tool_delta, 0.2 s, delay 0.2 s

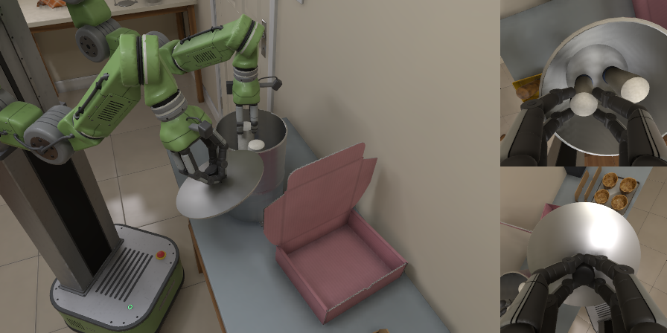R -75 516 531, 41 91 -11, -64 20 -74, 0, tips 20 -5 144, 18 6 145, -18 5 145, -18 -6 145. L -15 621 829, 0 100 0, 5 0 -100, 23, tips 19 20 145, 18 -19 145, -18 -22 146, -18 23 146. Base. Camera 881, -1 68 73, 100 1 0

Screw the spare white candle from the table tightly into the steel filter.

R500500499500500500500t499521487i500467477m500467478r500535476 L500500489499500439502t500501500i500499500m500500500r500500500 B500500500
